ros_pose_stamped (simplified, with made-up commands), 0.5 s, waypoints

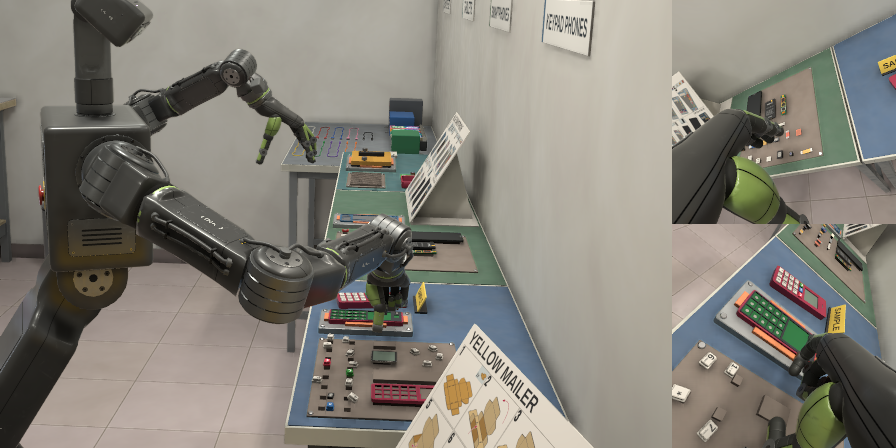R 490 -176 921, 2 0 -100, 38 93 1, 30, tips 16 16 107, 16 78 107, 6 44 74, -10 40 63, -22 39 58. L 447 304 1145, 0 0 -100, -100 0 0, 96, tips 15 12 123, 21 -106 124, 4 -106 125, -13 -107 122, -28 -104 102. Base. Camera -83 -1639 1505, 31 92 -24, 95 -31 3
right_pose: {position: {x: 0.4899, y: -0.1759, z: 0.9212}, orientation: {x: 0.192, y: 0.981, z: 0.004, w: 0.007}}
right_gripper: {position: 0.0297}
right_thumb: {thumb_x: 0.0159, thumb_y: 0.0161, thumb_z: 0.1073}
right_index: {index_x: 0.0159, index_y: 0.0779, index_z: 0.1074}
right_middle: {middle_x: 0.0065, middle_y: 0.0438, middle_z: 0.0735}
right_ring: {ring_x: -0.0096, ring_y: 0.0403, ring_z: 0.0627}
right_little: {little_x: -0.0220, little_y: 0.0395, little_z: 0.0578}
left_pose: {position: {x: 0.4474, y: 0.3043, z: 1.1447}, orientation: {x: 0.707, y: -0.707, z: -0.001, w: 0.000}}
left_gripper: {position: 0.0960}
left_thumb: {thumb_x: 0.0150, thumb_y: 0.0120, thumb_z: 0.1231}
left_index: {index_x: 0.0211, index_y: -0.1056, index_z: 0.1242}
left_middle: {middle_x: 0.0040, middle_y: -0.1062, middle_z: 0.1253}
left_ring: {ring_x: -0.0126, ring_y: -0.1069, ring_z: 0.1215}
left_little: {little_x: -0.0282, little_y: -0.1044, little_z: 0.1022}
base: {forward: 0.0000, left: 0.0000, turn_left: 0.000}

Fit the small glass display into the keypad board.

right_pose: {position: {x: 0.4767, y: -0.2502, z: 0.9024}, orientation: {x: 0.191, y: 0.982, z: -0.002, w: 0.000}}
right_gripper: {position: 0.0299}
right_thumb: {thumb_x: 0.0152, thumb_y: 0.0160, thumb_z: 0.1072}
right_index: {index_x: 0.0165, index_y: 0.0778, index_z: 0.1081}
right_middle: {middle_x: 0.0065, middle_y: 0.0438, middle_z: 0.0742}
right_ring: {ring_x: -0.0096, ring_y: 0.0403, ring_z: 0.0663}
right_little: {little_x: -0.0210, little_y: 0.0394, little_z: 0.0594}
left_pose: {position: {x: 0.4475, y: 0.3043, z: 1.1447}, orientation: {x: 0.707, y: -0.707, z: -0.001, w: 0.000}}
base: {forward: -0.0001, left: 0.0000, turn_left: 0.000}
